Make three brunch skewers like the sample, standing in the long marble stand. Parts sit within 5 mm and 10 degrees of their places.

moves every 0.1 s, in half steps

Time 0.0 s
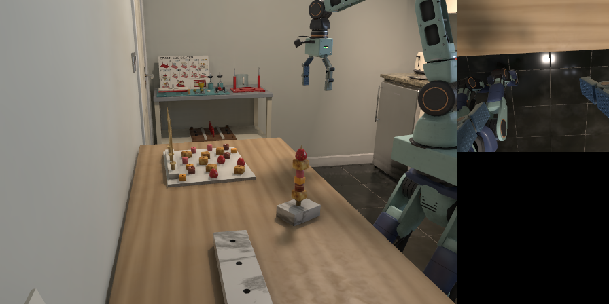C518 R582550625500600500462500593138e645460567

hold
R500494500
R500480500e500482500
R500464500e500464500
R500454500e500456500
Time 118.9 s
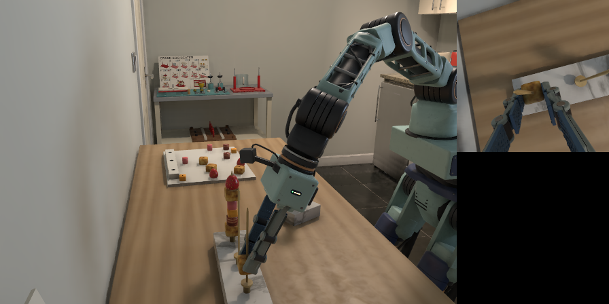C518 R512593403459591494485500599032e588502476

R500530500500500500512
R500512500
R500502500
hold
hold
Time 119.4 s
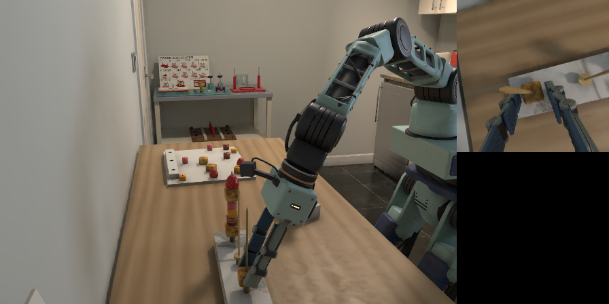C518 R512597403459591494485500599044e588504475

hold
R512496502
R530490505
R556478510
R573472524
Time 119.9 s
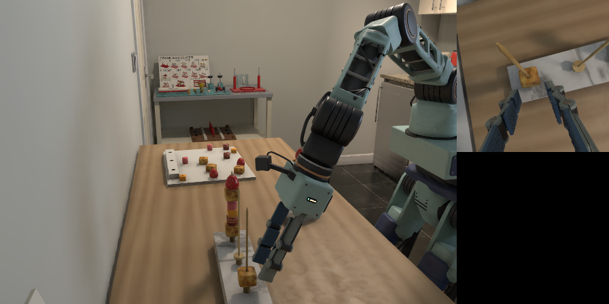C518 R521594405459591493485500599044e591496477

R554470563e521414545
R523472603500500498493
R495476626
R485480628
R482484629
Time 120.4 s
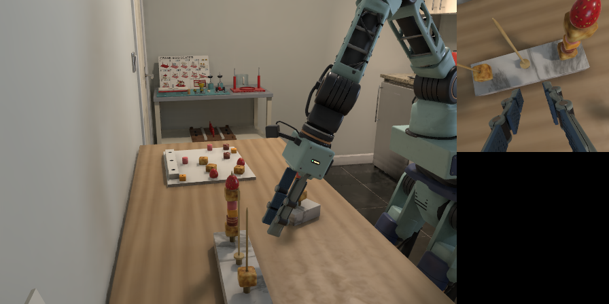C518 R524587433459591493485501599037e596474494

R479484627
R480482631502502500500
R481482625
R481482625e508470576
R481482627
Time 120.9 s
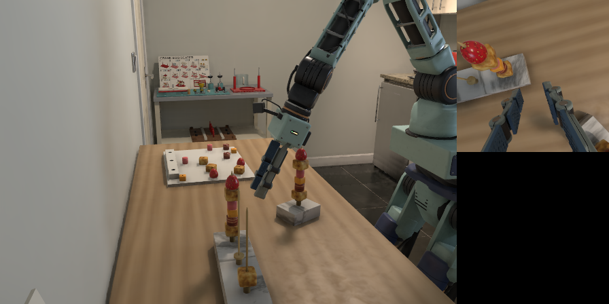C518 R519583468459591493485500599037e599463513

R481484627
R481484625
R481488627
R481494627
R481500627
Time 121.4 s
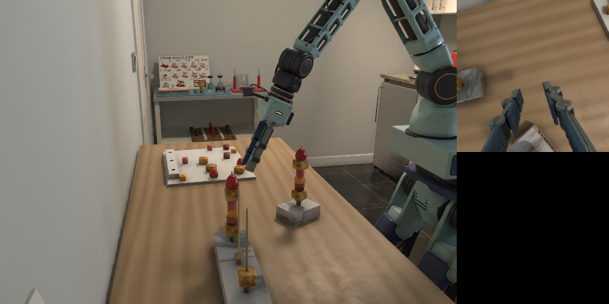C518 R514580502459591494485500599037e603458533

R479504629
R479508627e498510582
R479512627
R481518625
R481522623
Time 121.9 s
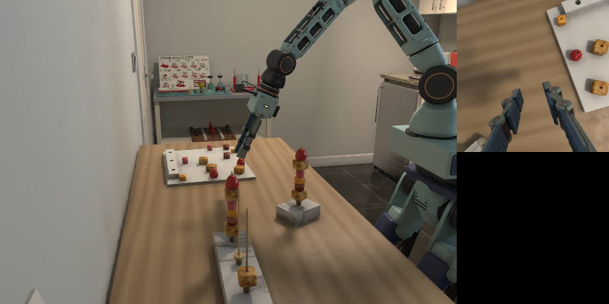C518 R509583537459591494485500599037e602461554

R481524623500500502500
R481526625
R481526625
R481526625
R481524623e508554584
